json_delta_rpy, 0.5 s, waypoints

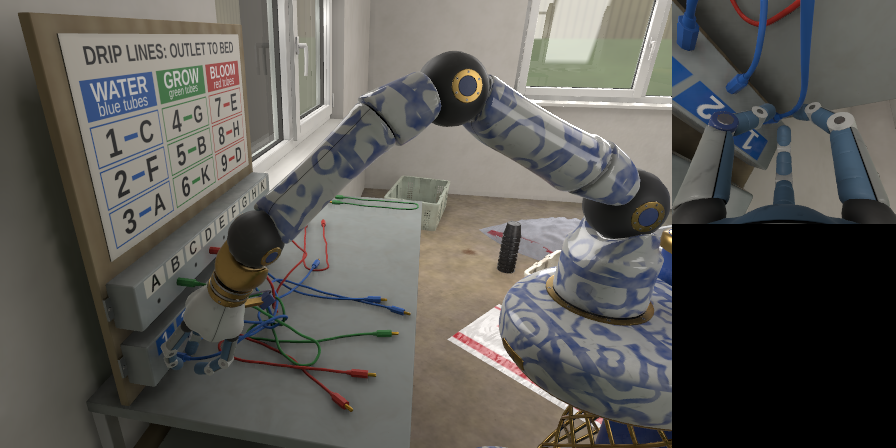R 736 -30 67, 46 -18 -87, 0 98 -20, 23, tips 0 -20 147, 16 10 147, -17 10 147. Base. Camera 608 530 529, -16 -90 -40, -98 18 0

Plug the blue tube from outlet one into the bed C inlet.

{"arm": {"position": {"x": -61.6, "y": 9.5, "z": 81.8}, "rotation": {"roll": 7.6, "pitch": 2.0, "yaw": -13.0}, "grip": 0.23, "thumb": {"thumb_x": 0.0, "thumb_y": -4.8, "thumb_z": 0.1}, "index": {"index_x": 4.9, "index_y": 1.9, "index_z": 0.0}, "middle": {"middle_x": -4.0, "middle_y": 3.0, "middle_z": 0.0}}, "base": {"forward": 0.2, "left": 0.0, "turn_left": 0.0}}
